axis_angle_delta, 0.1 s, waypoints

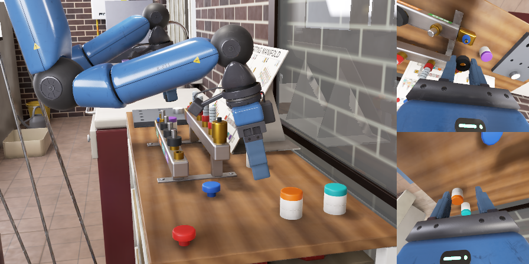R 498 -343 987, 21 -4 -98, 19 98 0, 58. L 404 191 1035, 14 3 -99, -16 99 0, 33. Base. Camera 245 -1114 1261, 17 95 -25, 98 -19 -2

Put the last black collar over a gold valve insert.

right position: 2.0 -1.6 -0.4; rotation: -0.04 -0.22 0.97 4.7
left position: -1.1 -2.8 0.4; rotation: -0.31 0.93 0.19 2.0; gripper: 0.0
base: 0.0 0.0 0.0
